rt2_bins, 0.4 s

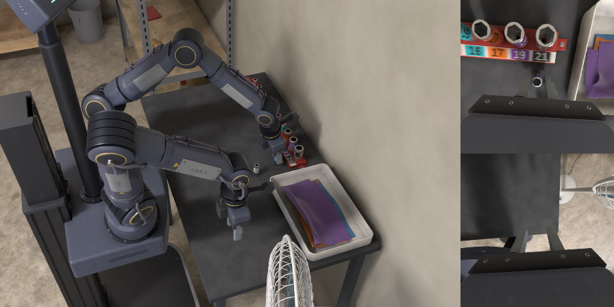R 309 -324 169, 0 0 -100, -1 -100 0, 40. L 581 5 35, 22 0 -97, -1 -100 0, 25. Base. Camera 44 -1061 1225, 23 67 -70, 94 -33 0

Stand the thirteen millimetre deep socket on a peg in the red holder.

0 128 128 128 128 128 128 161 128 128 131 128 128 128 231 128 128 128
